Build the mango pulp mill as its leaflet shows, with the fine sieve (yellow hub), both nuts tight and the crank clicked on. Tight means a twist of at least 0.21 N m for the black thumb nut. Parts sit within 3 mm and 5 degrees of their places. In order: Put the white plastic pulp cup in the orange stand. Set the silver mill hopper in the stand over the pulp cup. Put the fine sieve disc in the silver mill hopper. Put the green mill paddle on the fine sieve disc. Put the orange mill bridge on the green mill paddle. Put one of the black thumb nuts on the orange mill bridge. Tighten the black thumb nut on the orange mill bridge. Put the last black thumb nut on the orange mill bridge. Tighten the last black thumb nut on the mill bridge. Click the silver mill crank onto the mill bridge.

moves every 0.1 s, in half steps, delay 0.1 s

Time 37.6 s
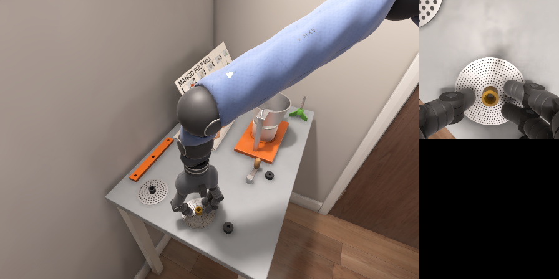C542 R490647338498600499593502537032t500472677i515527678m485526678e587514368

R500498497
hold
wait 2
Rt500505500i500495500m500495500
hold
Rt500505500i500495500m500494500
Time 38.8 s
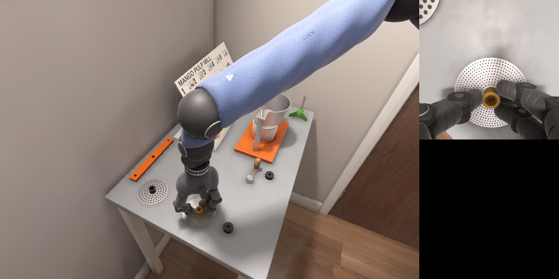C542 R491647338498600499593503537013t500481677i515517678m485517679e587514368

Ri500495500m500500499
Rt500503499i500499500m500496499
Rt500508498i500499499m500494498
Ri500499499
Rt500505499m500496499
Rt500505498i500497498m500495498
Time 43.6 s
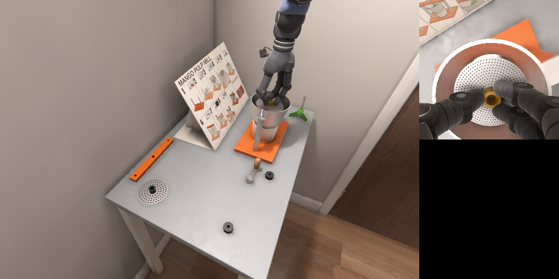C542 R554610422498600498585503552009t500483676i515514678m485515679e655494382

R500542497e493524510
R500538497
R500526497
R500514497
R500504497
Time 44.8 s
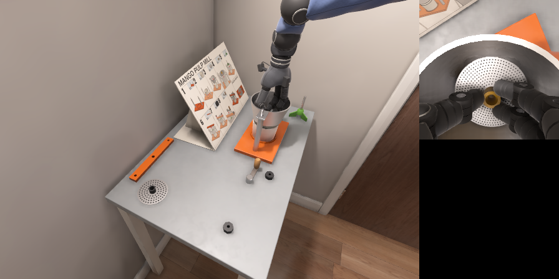C542 R554620422497600498585503552011t500482677i515515678m485516679e654499384

Rt500497500i500503500m500503500
Ri500503500m500503500
Rt500497500
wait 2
Rt500497500
Rm500502500
Ri500502500
Rt500496500
R499494496t500493500i500505500m500507500
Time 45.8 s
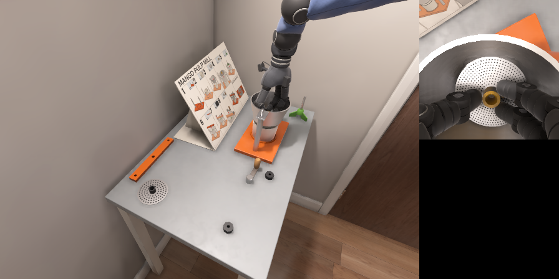C542 R554620422497600498585503552016t500480676i515518678m485518678e655499384

R499472496t500484500i500514500m500515499
R500446497t500483500i500516500m500517499
R500426497t500492500i500509500m500509499
R502418496501502499500t500501500i500501500m500501500
R503412500503510500500t500505500m500497500
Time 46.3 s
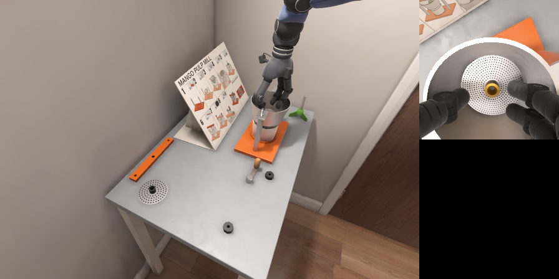C542 R554610422497600499585503552046t500464676i515532678m485533677e656494382

R513410507507522504500e524464482
R539420524518538510500
R564436538526552519500
R579466549526562522500
R584494556521568522500e607532503
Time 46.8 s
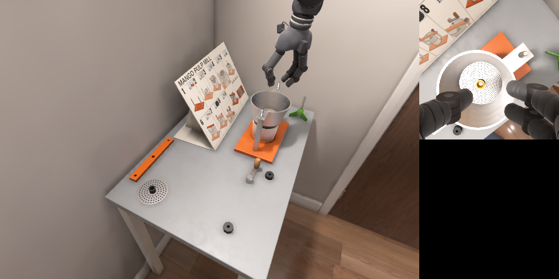C542 R564588429489598516597507522039t500469676i515530678m485530677e678488378

R579514560511572520500e582538505
R576524560498572518500e561544509
R575536558488572514500e539546512
R576542557484572510500e519544515
R572550556474570502500e488540520
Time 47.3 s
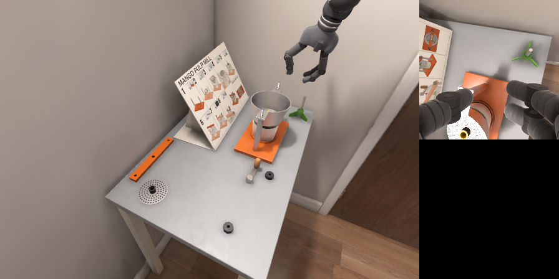C542 R586595446489596525587521456039t500469676i515530678m485530677e694498380

R567556555466564496500e460540524
R555566549466556493500e441542528
R544574538472546494500e444548528
R526564519485528495500e463542522
R511546506497512497500
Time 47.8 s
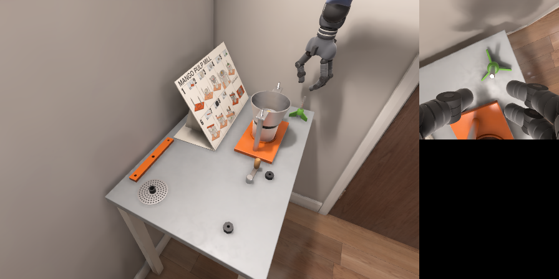C542 R602613459499600500552501415039t500469676i515530678m485530677e683509386

R503522497501504499500
hold
hold
hold
hold
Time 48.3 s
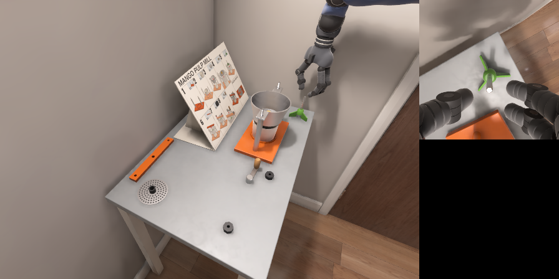C542 R603618459500600500550500413039t500469676i515530678m485530677e683510387

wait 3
R499494496
hold
R500496497
hold
R500508497
R500528500500502500500
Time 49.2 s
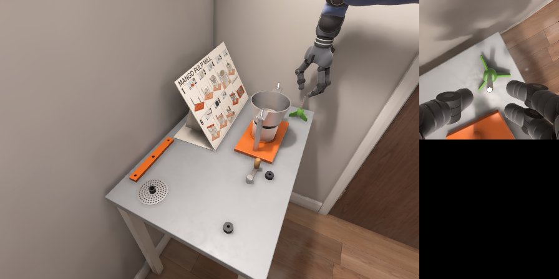C542 R603618459500600500550500413039t500469676i515530678m485530677e683510387

R500544500
R500552500
R499554499
R500554497
R500552497e491528508
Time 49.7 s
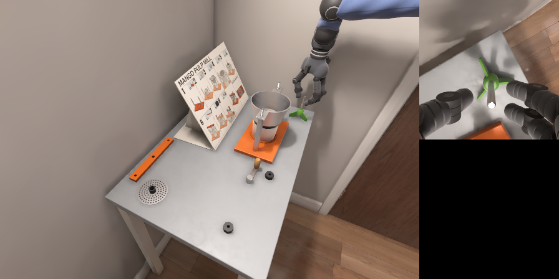C542 R603632459500600500549499413039t500469676i515530678m485530677e682518389

R500552497
R500544497
R500532497
R500516497
hold
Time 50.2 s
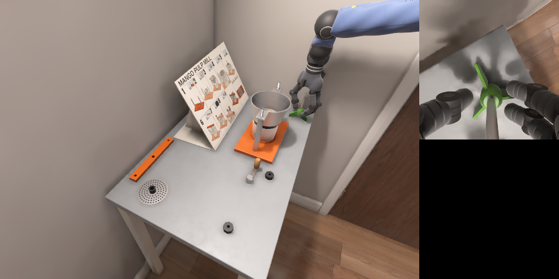C542 R603644460500600500549500413039t500469676i515530678m485530677e681523390

R500498497
hold
hold
Rt500504500i500496500m500496500
hold
Rt500504500i500496500
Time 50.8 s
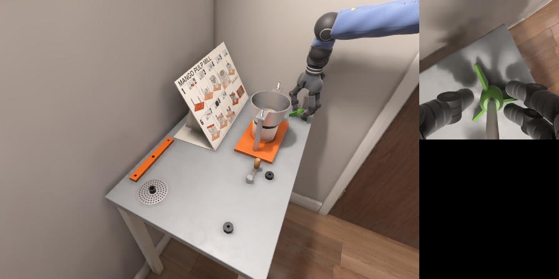C542 R603645460500600500549500413033t500472676i515527678m485528677e681523390

Rt500504500i500496500m500496500
Rt500504500i500496500
Rt500504500i500496500m500497500
Rt500504500i500496500m500497500
Rt500504501i500496501m500497501
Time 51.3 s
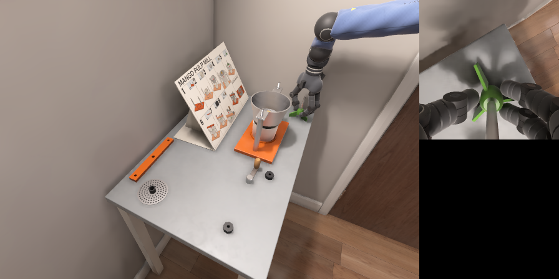C542 R603645460500600500549500413023t500477676i515522678m485524677e681523390

Rt500504500i500496500m500497500
Rt500499500i500499500m500496500
Rt500503499i500498499m500499500
Rt500507497i500495498m500496498
Rt500511496i500493498m500494498
Ri500493498
Ri500493498m500494498
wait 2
R500474494
R499448490503500500500
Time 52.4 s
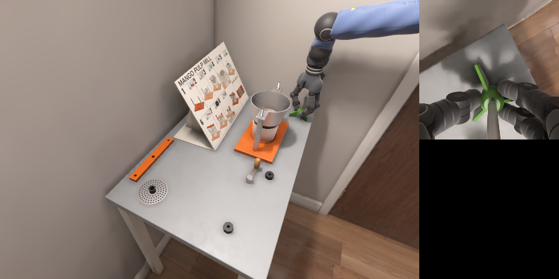C542 R603644459500600500549500413018t500480676i515520678m485521678e682523390

R495424474508500503500
R490410454517500506500e560462479
R487406446528500509500e576460472
R480408444532498511500
R472408444531498512500
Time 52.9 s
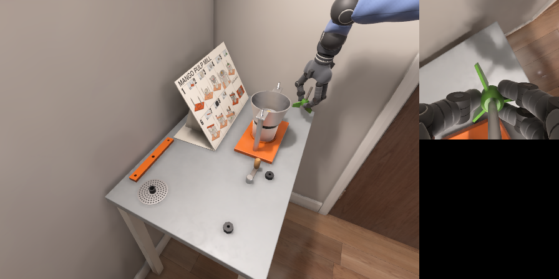C542 R601626452496599513549514414018t500480676i515520678m485521678e695514385

R465408445527498511500
R455412447515498507500
R443414449e478460494
R433420453496498501500e453454497
R426426454489498500500e438456501
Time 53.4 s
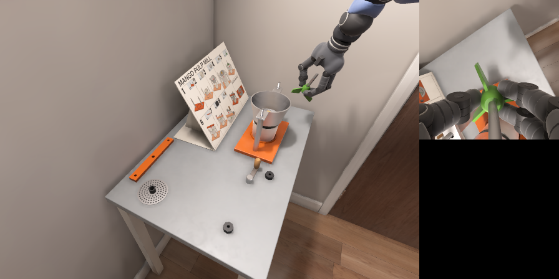C542 R588600438487594532548534419018t500480676i515520678m485521678e700503380

R420438460480498494500e408458508
R412448465471498489500e377458510
R406468468466498485500e354468509
R406482471468498484500e347478505
R419508473475498488500e367480497
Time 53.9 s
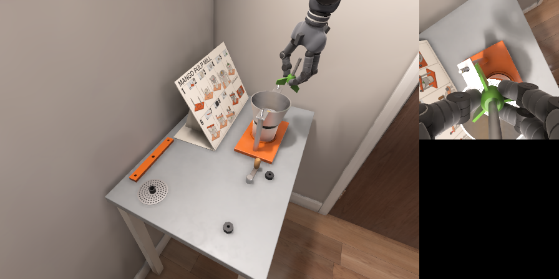C542 R565587428495599510551511415018t500480676i515520678m485521678e667492381

R438530473485500493500e401478489
R469542482494500497500e444484490
R492540491e479502501
R503526497
hold
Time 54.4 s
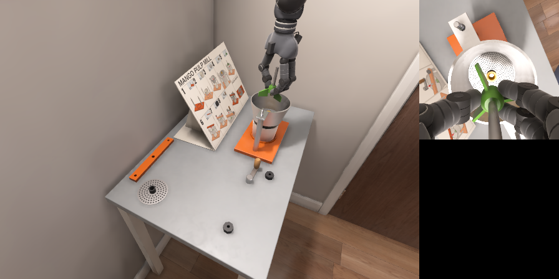C542 R554597423500600500552500415018t500480676i515520678m485521678e653489380

R500498497
hold
R499498496
R500516497499500499500
R503536497497500497500
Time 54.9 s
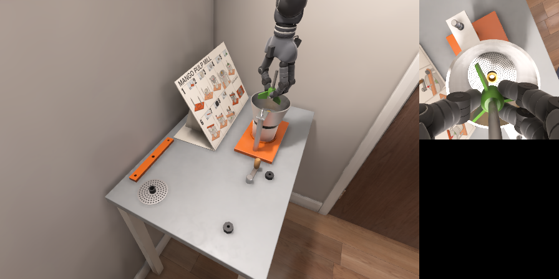C542 R554598423500600500552500415018t500480676i515520678m485521678e653490380

R500550497
R500552497
R500540497
R502528496
R499522496
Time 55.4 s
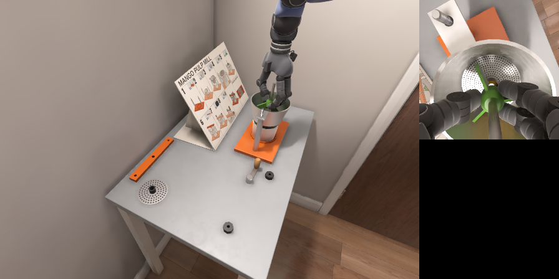C542 R554611423501600498552498415018t500480676i515520678m485521678e652497383

R499520496e487512504
R500518497
R500512497
R501504499
hold
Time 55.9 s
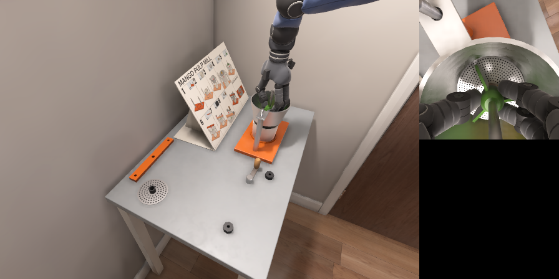C542 R554616423501600499552498415018t500480676i515520678m485521678e652498384

R500498497
hold
Rt500507498m500495498
Rt500502499i500498499m500498499
Rt500499500i500501500m500501500
Rt500498500i500502500m500502500
Rt500497500i500503500m500503500
Rt500496500i500504500m500504500
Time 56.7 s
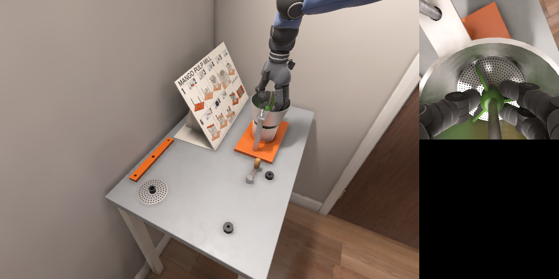C542 R554616423501600499552498415022t500478676i515522678m485523678e652498384

Rt500497500
Rt500497500i500503500m500501500
hold
Ri500501500
Rt500499500
hold
Rt500499500
R500494497
R500470497
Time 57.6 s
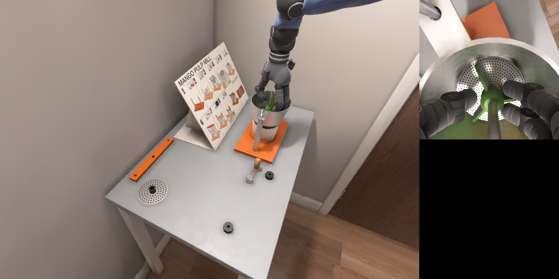C542 R554616423501600499552499415030t500474676i515526678m485526678e652498384

R500442497
R499420496
R499414496500500497500
R499412496
R493414496501500499500e488460478
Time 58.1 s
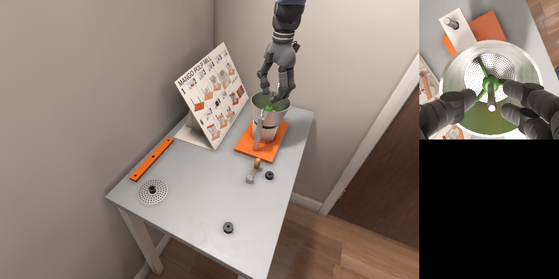C542 R554597423501600499552498415030t500473676i515526678m485526678e652489380

R464424482506502503500e481464480
R427438461513506507500e466472482
R405448452519510515500e471480487
R395450454525512520500
R392454459526514528500
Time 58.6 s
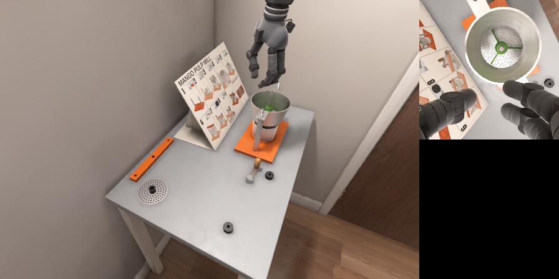C542 R535581415492599513546515412030t500473676i515526678m485526678e647481375

R389460465523516530500
R385468469518518530500e468506498
R380474473512518530500e453508497
R377482479502518526500e438518498
R377488484497518520500e419524497
